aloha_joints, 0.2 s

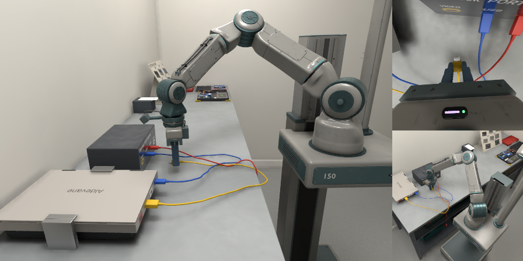R joints -54 -53 -124 101 -53 57 36, 84 -520 36, 0 0 -100, -99 -11 0, 20. Torso joints 532. Base. Camera 841 -434 398, -94 -2 -33, -1 100 -3
[-0.946, -0.929, -2.160, 1.765, -0.919, 0.986, 0.629, 0.18, 0.532, 0.000, 0.000, 0.000]

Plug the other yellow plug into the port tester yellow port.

[-0.986, -0.924, -2.149, 1.661, -0.865, 1.062, 0.655, 0.00, 0.532, 0.000, 0.000, 0.000]
